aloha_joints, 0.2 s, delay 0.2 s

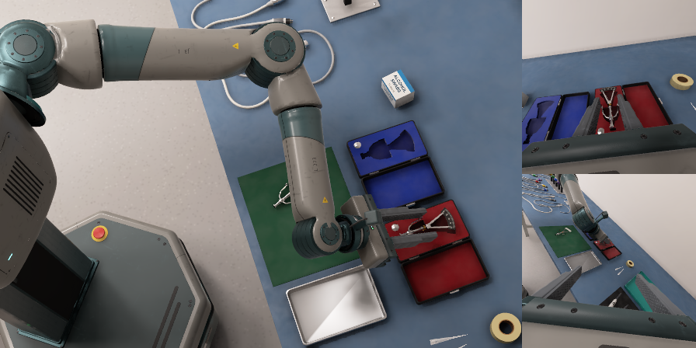R joints 43 29 -17 103 -101 83 -47, 680 -133 1036, 32 78 -54, 94 -19 29, 128. L joints 72 30 -95 92 20 -92 -72, 779 268 856, 66 49 -57, 60 -80 1, 41. Torso joints 702. Camera 789 -263 2335, -22 34 -92, 94 32 -11
[1.255, 0.519, -1.661, 1.605, 0.342, -1.597, -1.249, 0.32, 0.757, 0.510, -0.295, 1.803, -1.762, 1.453, -0.822, 1.00, 0.702]

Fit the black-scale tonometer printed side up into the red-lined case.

[1.253, 0.508, -1.658, 1.590, 0.356, -1.611, -1.254, 0.30, 0.757, 0.510, -0.295, 1.803, -1.761, 1.453, -0.822, 1.00, 0.702]
